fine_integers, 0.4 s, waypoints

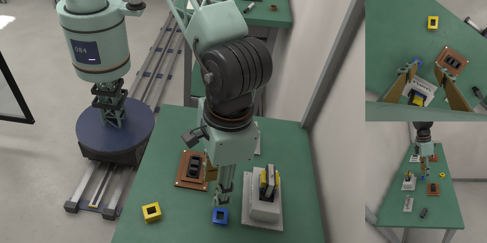R 800 659 82, -1 -1 -100, -92 -40 1, 61. Camera 1191 649 676, -70 -13 -70, -19 98 1
80012,65922,8235,26231,-17133,-27,6107

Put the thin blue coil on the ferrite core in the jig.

83510,68193,6672,22526,-21920,70,6108
